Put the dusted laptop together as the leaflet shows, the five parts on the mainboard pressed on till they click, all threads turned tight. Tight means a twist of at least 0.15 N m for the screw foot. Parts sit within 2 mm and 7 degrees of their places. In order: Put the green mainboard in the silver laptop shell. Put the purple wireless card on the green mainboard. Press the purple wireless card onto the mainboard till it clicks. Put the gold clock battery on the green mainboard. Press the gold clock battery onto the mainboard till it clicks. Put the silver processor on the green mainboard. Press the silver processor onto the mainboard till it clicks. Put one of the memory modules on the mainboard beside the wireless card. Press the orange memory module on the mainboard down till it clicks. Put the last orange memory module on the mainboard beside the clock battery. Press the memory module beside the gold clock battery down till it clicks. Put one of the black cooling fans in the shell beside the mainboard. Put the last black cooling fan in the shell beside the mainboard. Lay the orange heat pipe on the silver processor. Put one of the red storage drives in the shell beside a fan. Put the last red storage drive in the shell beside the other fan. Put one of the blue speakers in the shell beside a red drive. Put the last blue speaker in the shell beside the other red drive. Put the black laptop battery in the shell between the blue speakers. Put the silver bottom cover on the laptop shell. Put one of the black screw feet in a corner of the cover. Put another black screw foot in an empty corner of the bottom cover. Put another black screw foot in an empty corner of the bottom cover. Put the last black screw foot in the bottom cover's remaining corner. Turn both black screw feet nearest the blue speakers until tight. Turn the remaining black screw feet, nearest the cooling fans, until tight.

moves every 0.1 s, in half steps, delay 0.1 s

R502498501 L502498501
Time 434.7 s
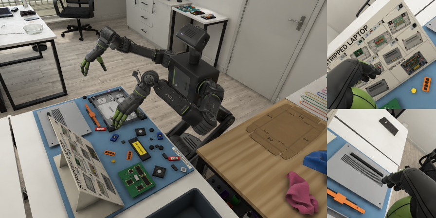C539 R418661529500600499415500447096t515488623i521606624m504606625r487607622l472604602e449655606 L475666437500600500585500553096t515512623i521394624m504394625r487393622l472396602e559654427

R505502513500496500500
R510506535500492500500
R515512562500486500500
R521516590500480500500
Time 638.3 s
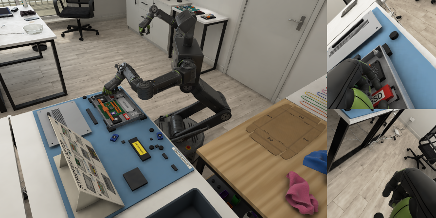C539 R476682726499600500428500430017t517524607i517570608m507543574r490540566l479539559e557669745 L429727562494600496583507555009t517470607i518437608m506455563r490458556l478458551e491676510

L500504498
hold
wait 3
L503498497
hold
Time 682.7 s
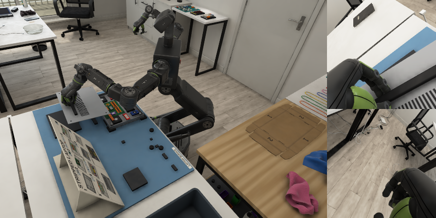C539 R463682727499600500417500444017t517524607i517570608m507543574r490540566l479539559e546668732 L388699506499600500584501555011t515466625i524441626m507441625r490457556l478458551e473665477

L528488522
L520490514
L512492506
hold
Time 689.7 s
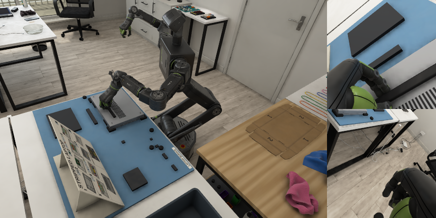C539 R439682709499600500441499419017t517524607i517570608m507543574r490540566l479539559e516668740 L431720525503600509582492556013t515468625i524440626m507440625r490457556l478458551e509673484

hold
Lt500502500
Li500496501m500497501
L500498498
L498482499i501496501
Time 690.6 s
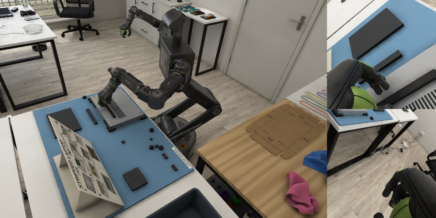C539 R439681708499600500441500419017t517524607i517570608m507543574r490540566l479539559e516668740 L429714527504600508584492553023t515472625i525434626m507434625r490457556l478459551e506670485

L406492565495538503500l500500504
L401496568495540503500r500500504l500500502
L401500568495538505500r500500502l500500502
L403502570497538505500m499500500r500500502
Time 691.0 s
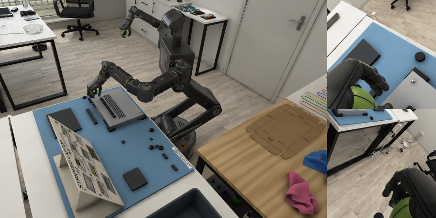C539 R439682709499600500441500419017t517524607i517570608m507543574r490540566l479539559e516668740 L409711541504600503596495529020t515471625i524436626m507436625r490459563l478460557e491669497

L409508567497538507500
L426530552497530507500r500500502l501500501e455516564
L449554535499520504500r500501501e470520548
L475556516499510504500e486526526
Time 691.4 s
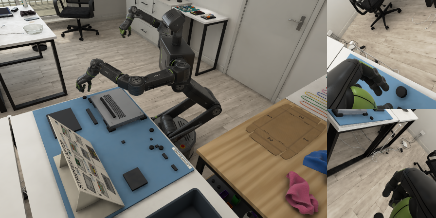C539 R439682709499600500441500419017t517524607i517570608m507543574r490540566l479539559e516668740 L390714555502600500600498503020t515471625i524436626m506436625r490459565l478460558e478671513

L493546504500504502500l500501501
L500524498
L501506498500500502500
L502498500
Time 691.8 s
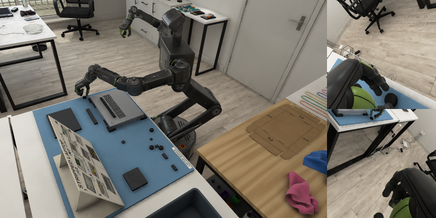C539 R439682708499600500441500419017t517524607i517570608m507543574r490540566l479539559e516668740 L386723558501600500600499498020t515471625i524436626m506436625r490460566l479461559e476675516

hold
L503500497t500504499i500495499m500495500
L503510497
L501518498i500496500
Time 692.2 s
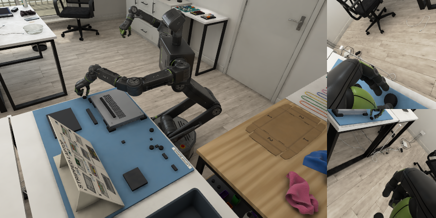C539 R439682708499600500441500419017t517524607i517570608m507543574r490540566l479539559e516668740 L386723558500600500600500498021t515471625i524435626m506435625r490460566l478461560e476675516

L501522498t500502500
L502518500
L502510500
hold
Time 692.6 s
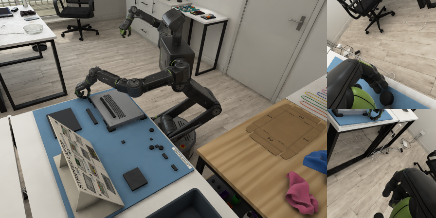C539 R439682708499600500441500419017t517524607i517570608m507543574r490540566l479539559e516668740 L386728558500600500600500498029t515475624i524431626m506431625r490460566l478461560e476678516

hold
Lt500495500i500506500m500505500
hold
Lt500495500i500506500m500505500
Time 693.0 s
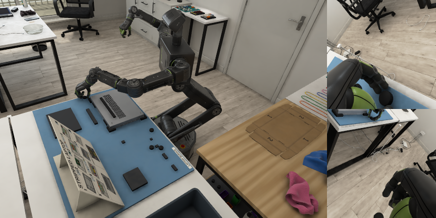C539 R439682708499600500441500419017t517524607i517570608m507543574r490540566l479539559e516668740 L386728558500600500600500498026t515473624i524432626m506433625r490460566l478461560e477678516

Lt500496500i500508499m500505500
Lt500501500i500508499m500501500
Lt500499500i500504499
Lt500493498i499504499m500502499r500499499l501500499
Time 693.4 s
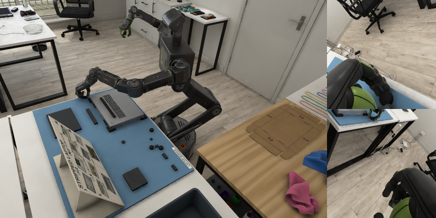C539 R439682708499600500441500419017t517524607i517570608m507543574r490540566l479539559e516668740 L386728558500600500600500498021t515473625i524437626m506437626r490460566l478461560e477678516

Lt501486497i499505498m500505498r500500497l501500497
Lt502485496i498507498m500506498
Lr500500497
L501496498i498509497m500507497r500500497l501499497
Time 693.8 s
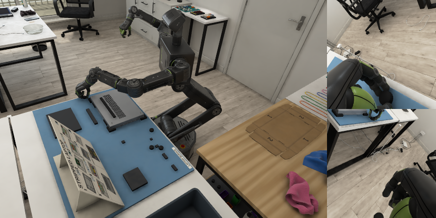C539 R439682708499600500441500419017t517524607i517570608m507543574r490540566l479539559e516668740 L386728558500600500600500498018t515470624i524436626m506437625r490460563l479461557e477678516

L501490498
L501474498r500500497
L502456500t501487496i499508498m500505498r500500497l500500498
L504442499
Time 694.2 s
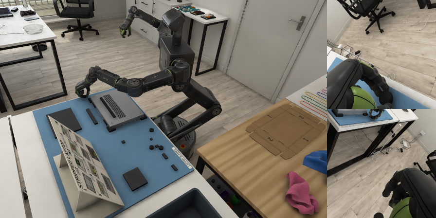C539 R439682708499600500441500419017t517524607i517570608m507543574r490540566l479539559e516668740 L386725558500600500600500498018t516470624i524437626m506438625r490460560l479460554e476677516

L506434499500502500500
L524436488500508500500r500499498l500499498e513464474
L558448474500516500500
L590466463500524500500
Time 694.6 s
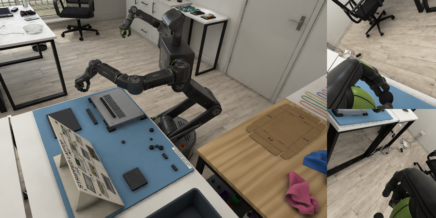C539 R439682709500600500441500419017t517524607i517570608m507543574r490540566l479539559e516668740 L390712556500600500600500494018t516470624i524437626m506438625r490460558l479460552e477671513

L608482454502530500500
L618494452502534500500r499499499l500499499
L620500451500534498500
L620500451500534498500e604502428
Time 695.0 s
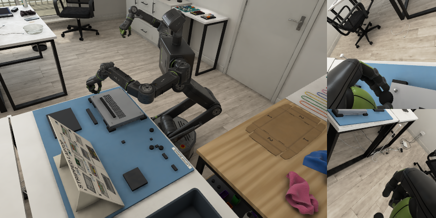C539 R439682708499600500441500419017t517524607i517570608m507543574r490540566l479539559e516668740 L413709546499600500596501472018t516470624i524437626m506438625r490459557l478459551e494671494

L620500451501534498500r500498499e611498437
L622500451501534498500
L620500451502536500500
L620500449502536500500
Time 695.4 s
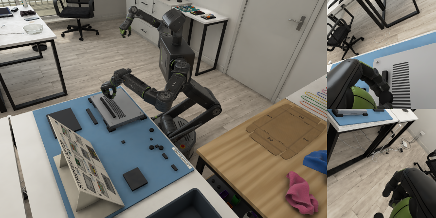C539 R439682708499600500441499419017t517524607i517570608m507543574r490540566l479539559e516668740 L438709536499600500586500449018t516470624i524437626m506438625r490457556l478458550e517671480

L620500449500534498500
L620500449500534498500
L618500450501534498500
L612504453501532498500
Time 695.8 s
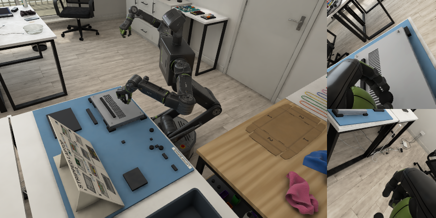C539 R439682708499600500441499419017t517524607i517570608m507543574r490540566l479539559e516668740 L467709523499600500569500427018t516470624i524437626m506438625r490457556l478458550e551668475

L603516457500530498500
L577526468500524498500
L541536480501512498500
L514532491501504498500
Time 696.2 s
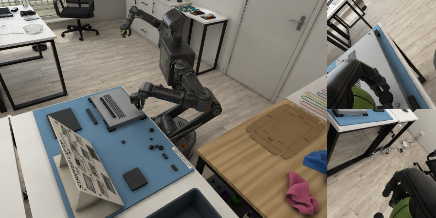C539 R439681708499600500441499419017t517524607i517570608m507543574r490540566l479539559e516668740 L483713517499600500556500417018t516470624i524437626m506438625r490457556l478458550e566665478

L503516495
hold
L500500500500500500500
hold
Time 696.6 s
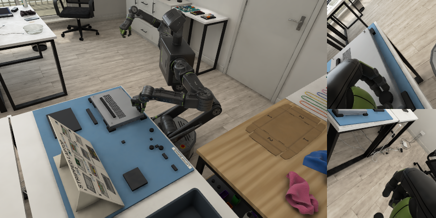C539 R439681708499600500441499419017t517524607i517570608m507543574r490540566l479539559e516668740 L484716516500600500555500417018t516470624i524437626m506438625r490457556l478458550e568665478

L498500499
L495502497
L493508497
L493508497
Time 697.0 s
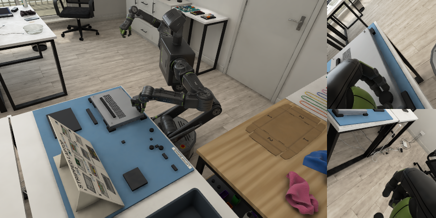C539 R439681708499600500441499419017t517524607i517570608m507543574r490540566l479539559e516668740 L484717516500600500555500417018t516470624i524437626m506438625r490457556l478458550e567665478

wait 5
L498500500
hold
hold
L498500499
hold
hold
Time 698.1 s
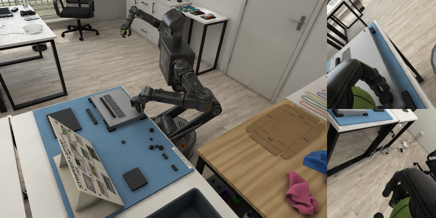C539 R439681708499600500441499419017t517524607i517570608m507543574r490540566l479539559e516668740 L483717516500600500555500417018t516470624i524437626m506438625r490457556l478458550e567665478

L500504500
L500510500
L500512498
L500510498
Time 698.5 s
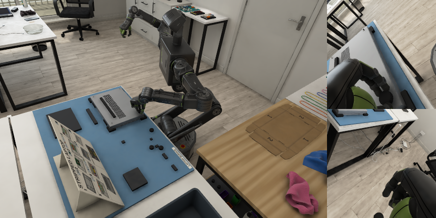C539 R439681708499600500441499419017t517524607i517570608m507543574r490540566l479539559e516668740 L483719516500600500555500417018t516470624i524437626m506438625r490457556l478458550e567665478

hold
L498502499
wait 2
Lt500493498i499504499m500502499
Lt500499500i500500501m500501500
Lt500502500i500498500m500498500
Lt500504500i500496500m500496500
hold
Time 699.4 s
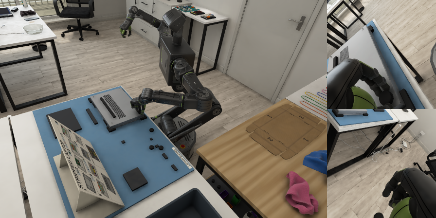C539 R439681708499600500441499419017t517524607i517570608m507543574r490540566l479539559e516668740 L483720516500600500555500417021t516472624i524435627m506437625r490457556l478458550e567665478

hold
Lt499500500i500498499m500498500r500502504l501502502
Lt500499500i500499499r500501503l500502505
L503486495500498500500r500502507l500501504
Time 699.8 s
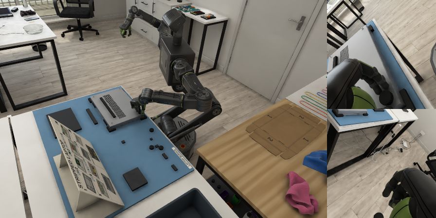C539 R439681708499600500441499419017t517524607i517570608m507543574r490540566l479539559e516668740 L483720516500600500555500417027t515475624i524432626m506433625r490458557l479460551e567665478

L506466490500494500500r500501504l500501506
L519458469500480500500i500501500e544492514
L539468439500460500500r500500502l501501504e579488531
L555482419500448500500r500500502
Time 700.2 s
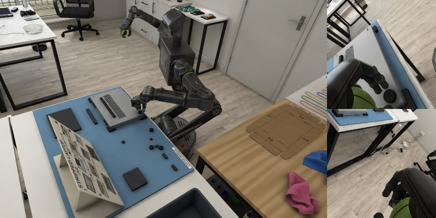C539 R439682708499600500441500419017t517524607i517570608m507543574r490540566l479539559e516668740 L486714511500600500564500423027t515474624i524432625m506432625r490460562l478461558e577663482

L561492410500442500500r500500502
L558512413500444500500r500500502
L550534423500450500500r500500502
L536550444500464498500
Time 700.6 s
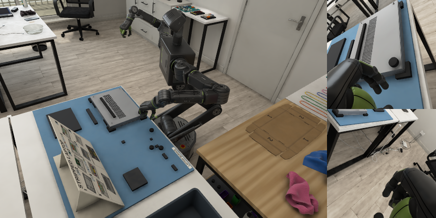C539 R440681708499600500441499419017t517524607i517570608m507543574r490540566l479539559e516668740 L498713495499600500588501452026t515474624i524432625m506432625r490460565l479461559e591660490

L518552471500482498500
L504540491
hold
hold
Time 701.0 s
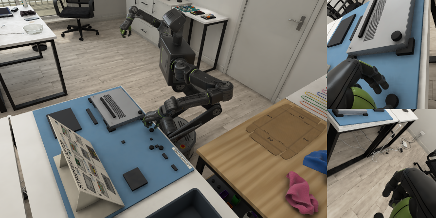C539 R439681708499600500441500419017t517524607i517570608m507543574r490540566l479539559e516668740 L503723487500600500595500467026t515474624i524433625m506432625r490460566l479461559e595658494

hold
hold
L498510499500498500500t500501500i500499500m500499500
L500522498
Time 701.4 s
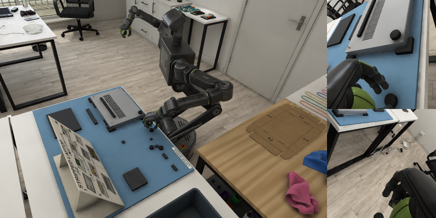C539 R439681708499600500441499419017t517524607i517570608m507543574r490540566l479539559e516668740 L503723487500600500594500467026t515474624i524433625m506432625r490460566l479461559e595658494

L500524500
L498520500
L498512499
hold
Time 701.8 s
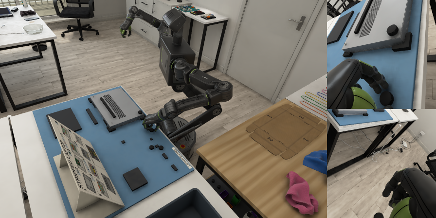C539 R439681708499600500441499419017t517524607i517570608m507543574r490540566l479539559e516668740 L503728487500600500595500468028t515475624i524432625m506432625r490460566l479461559e595658493

hold
Lt499496500i499505500m500504500
hold
Lt499495500m500504500
Lt500496500i500505500m500504500
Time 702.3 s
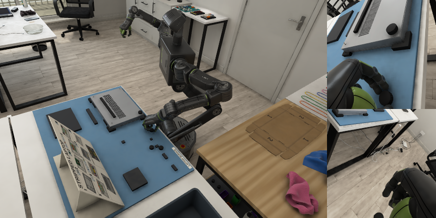C539 R439681708499600500441499419017t517524607i517570608m507543574r490540566l479539559e516668740 L503728487500600500595500468024t515473624i524434626m506434625r490460566l479461559e594658493

Lt500501500i500503500m500504500
Lt500498500i500501500m500501500
Lt500492498i500503499m500501499r500500499l500499499
Lt501486496i499504498m500503498r500500497l500500497
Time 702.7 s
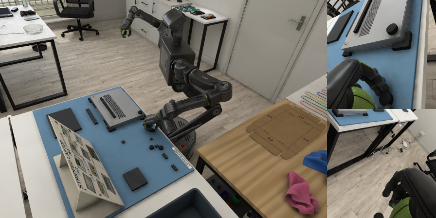C539 R439681708499600500441499419017t517524607i517570608m507543574r490540566l479539559e516668740 L503728487500600500595500468021t515473625i524437626m506436625r490460566l479461559e594658493

L500500500t501485496i499505498m500505498l501500497
L498492500i499507498m500506498r500500497l501499497
L498482500r500500497l501499497
L498464499t501492498i499505499m499505498
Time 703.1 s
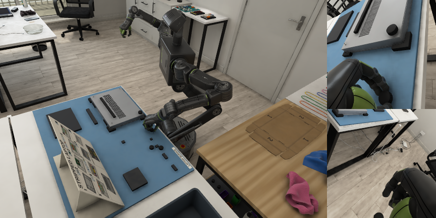C539 R439681708499600500441500419017t517524607i517570608m507543574r490540566l479539559e516668740 L503727487500600500595500468019t515470624i524437625m507436625r490460562l479460556e595658493

L498448499r500500497l500500498e510506508
L490436500500502500500r500500497l500500498e505506503
L473434500500508500500l500500498
L434450501500520500500r500499498l500499498
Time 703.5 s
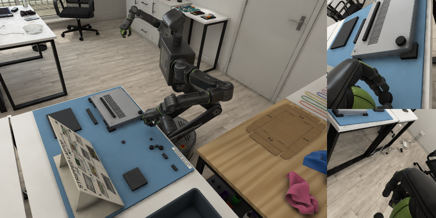C539 R439681708499600500441499419017t517524607i517570608m507543574r490540566l479539559e516668740 L501716487499600500594500467019t515471624i523437625m506436625r490460559l479460553e596658494

L398470501500532500500
L373488503502540500500
L367498502500542500500t501491498r499499499l500499499
L366500505500542500500t501489497i499506498m500505498
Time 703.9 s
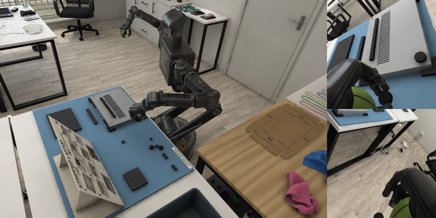C539 R439681708499600500441500419017t517524607i517570608m507543574r490540566l479539559e516668740 L479710488500600501583501445019t515471624i523437625m506436625r490459557l479459552e576663481

L368500506500542500500t501488497i499507498m500506498
L374506507498540500500r500499499
L388514506498536500500e358520507
L425526503499524502500t502487497r500499499
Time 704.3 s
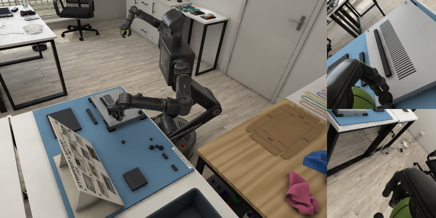C539 R439681708499600500441500419017t517524607i517570608m507543574r490540566l479539559e516668740 L452711489500600500563500422019t515471624i523437625m506436625r490458556l478458551e542671475

L463532500499512502500
L489524498
Lt501492498i499505499m500504499
hold
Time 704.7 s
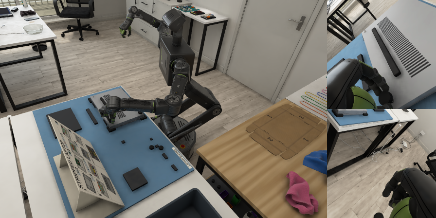C539 R439682708499600500441500419017t517524607i517570608m507543574r490540566l479539559e516668740 L444716490500600500555500417019t515470624i523437625m506436625r490457556l478458551e528673477

hold
hold
hold
L502498500
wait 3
L502504500
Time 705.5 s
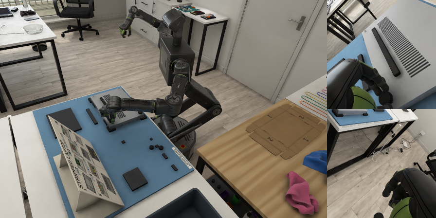C539 R439682708499600500441500419017t517524607i517570608m507543574r490540566l479539559e516668740 L444716490499600500556500417019t515471624i523437626m506436625r490457556l478458551e529673477

L504508499501502498500
hold
L500502498
hold
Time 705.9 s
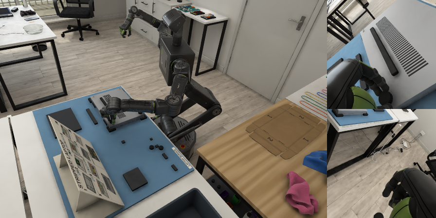C539 R439682708499600500441500419017t517524607i517570608m507543574r490540566l479539559e516668740 L445717490500600500555500416019t515471624i523437626m506436625r490457556l478458551e528674477

hold
L500502502500498502500
L500506502499498502500
L500508500
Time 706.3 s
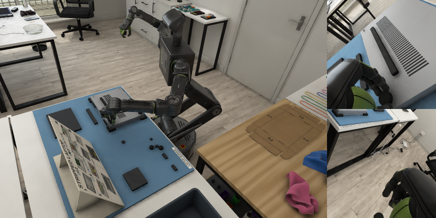C539 R439682708499600500441500419017t517524607i517570608m507543574r490540566l479539559e516668740 L444718490500600500556501417019t515471624i523437626m506436625r490457556l478458551e529674477

L500510500
hold
hold
hold
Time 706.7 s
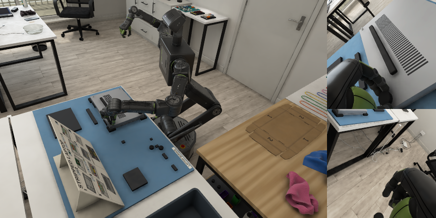C539 R439682708499600500441500419017t517524607i517570608m507543574r490540566l479539559e516668740 L444720490499600500556500417020t515472624i523437626m506436625r490457556l478458551e529674477

Lt500496499i500502499m500502499
Lt500501500i500501500m500501500
Lt500502500i500498500m500498500
Lt500504500i500496500m500496500
hold
Lt500501500i500496500m500498500r500500501l500500501
Li500498500r500500503l500501504
Lr500501503l500501503
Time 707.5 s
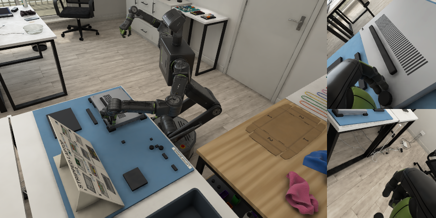C539 R439682708499600500441500419017t517524607i517570608m507543574r490540566l479539559e516668740 L444720490499600500556500417027t515475624i523433626m506432625r490457556l478458551e529674477

L501488498r500502506l501502505
L501466498500498500500r500501504l500501503
L511454493500488500500r500500504l500500503
L529454483500470500500r500500502l500500502
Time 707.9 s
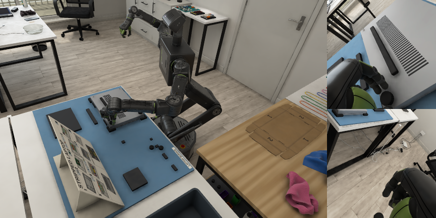C539 R439682708499600500441500419017t517524607i517570608m507543574r490540566l479539559e516668740 L445715490499600500557500418027t515474624i523432626m506432625r490459562l478460556e531673477

L546466475500454500500r500500502
L553484471502446500500r500500502l501500501
L552496469502444500500r500500502l501500501
L552500467500444500500
